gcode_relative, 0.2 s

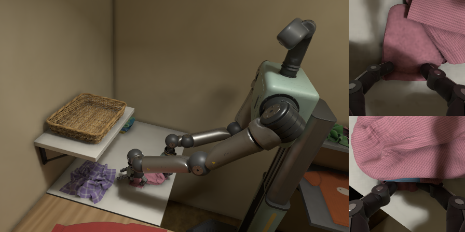R 485 -1 819, 7 7 -99, 79 -62 1, 24, tips 0 -22 144, 23 96 135, 0 20 146, -23 96 135. L 607 116 820, 1 -22 -98, -100 5 -3, 35, tips 0 28 145, 23 -103 129, 0 -25 146, -23 -98 133. Base. Camera 309 959 1833, 14 -83 -53, -96 -25 13

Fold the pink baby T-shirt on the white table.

T1 G91 G1 X0.0 Y0.0 Z0.0 A0.0 B0.0 C0.0 S24.4
T1 M100 (index) 0.0 2.1 -1.5
T1 M100 (ring) 0.0 1.8 -1.2
T2 G91 G1 X0.0 Y0.0 Z0.0 A0.0 B0.0 C0.0 S35.7
T2 M100 (thumb) 0.0 -0.9 -0.3
